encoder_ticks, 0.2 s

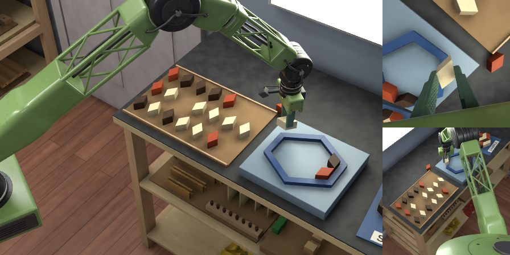R joints 8 53 83 0 44 5, 981 -130 104, 0 1 -100, 23 97 1, 31. Torso joints 708. Base. Camera 121 -1264 1485, 30 64 -70, 89 -46 -4
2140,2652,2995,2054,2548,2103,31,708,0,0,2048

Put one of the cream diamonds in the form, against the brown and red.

2174,2665,2962,2046,2566,2160,21,708,0,0,2048
